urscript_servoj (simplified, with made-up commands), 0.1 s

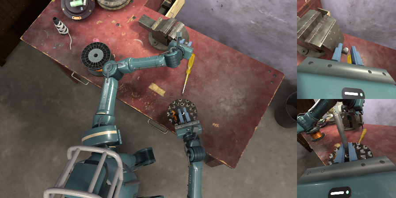R joints 68 -1 -62 85 -90 40 -25, 426 262 138, -3 98 -21, 100 3 0, 14. L joints 87 75 -70 90 41 -84 -119, 534 597 148, 49 63 -60, 78 -62 -2, 27. Torso joints 163. Camera 320 -15 1256, -3 32 -95, 97 -21 -10
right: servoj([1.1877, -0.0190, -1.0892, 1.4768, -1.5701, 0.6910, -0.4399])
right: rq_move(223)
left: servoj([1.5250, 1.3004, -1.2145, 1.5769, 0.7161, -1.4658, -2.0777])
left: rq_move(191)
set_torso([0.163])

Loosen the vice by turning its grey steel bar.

right: servoj([1.1866, -0.0168, -1.0861, 1.4827, -1.5687, 0.6863, -0.4396])
right: rq_move(255)
left: servoj([1.5238, 1.3045, -1.2126, 1.5828, 0.7176, -1.4638, -2.0714])
left: rq_move(254)
